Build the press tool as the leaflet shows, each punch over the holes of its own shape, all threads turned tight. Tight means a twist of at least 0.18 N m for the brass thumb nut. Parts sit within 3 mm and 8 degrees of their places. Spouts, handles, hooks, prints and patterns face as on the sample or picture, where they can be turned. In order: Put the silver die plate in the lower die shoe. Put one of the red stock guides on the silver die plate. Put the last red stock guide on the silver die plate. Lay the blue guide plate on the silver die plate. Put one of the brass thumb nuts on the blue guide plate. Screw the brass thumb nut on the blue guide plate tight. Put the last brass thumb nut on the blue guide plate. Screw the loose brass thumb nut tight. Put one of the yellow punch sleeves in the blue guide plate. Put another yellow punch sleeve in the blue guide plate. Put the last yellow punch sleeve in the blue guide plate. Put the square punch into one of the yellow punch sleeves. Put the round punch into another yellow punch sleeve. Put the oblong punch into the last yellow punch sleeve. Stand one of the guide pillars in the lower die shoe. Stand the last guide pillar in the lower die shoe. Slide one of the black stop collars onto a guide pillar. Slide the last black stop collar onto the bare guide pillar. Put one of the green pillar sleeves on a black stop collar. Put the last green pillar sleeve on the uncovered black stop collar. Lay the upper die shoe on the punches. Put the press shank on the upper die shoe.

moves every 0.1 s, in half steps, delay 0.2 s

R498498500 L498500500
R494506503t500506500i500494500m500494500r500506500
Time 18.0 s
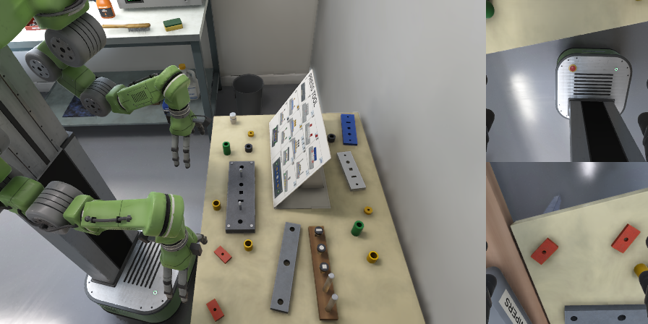C551 R456686321500600500523500597126t518426647i518574647m482574647r482426647e385647341 L445686422500600500477500403126t518574647i518426647m482426647r482574647e378652446

R488520503t500512500i500489500m500489500r500511500
R476542506t500511500i500489500m500489500r500511500
R463564509t500509499i500489499m500489499r500511499
R455578514t500506500i500489500m500489500r500511500
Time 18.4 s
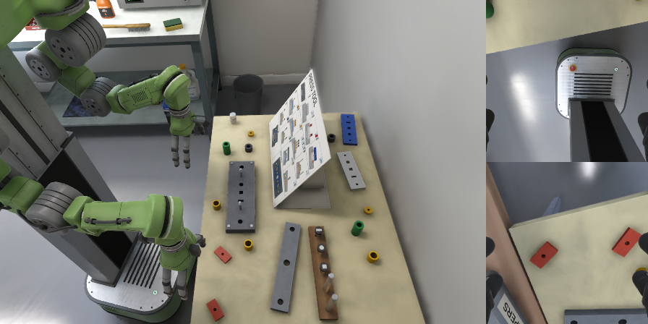C551 R454689321500600500523500597114t518435647i518565647m482565647r482435647e384649341 L446687421500600500477500403126t518574647i518426647m482426647r482574647e378652446

R453580514t500505500i500489500m500489500r500511500
R461566511t500506500i500488500m500488500r500512500
R473544508t500507500i500489500m500489500r500511500
R484524505t500508500i500489500m500489500r500511500
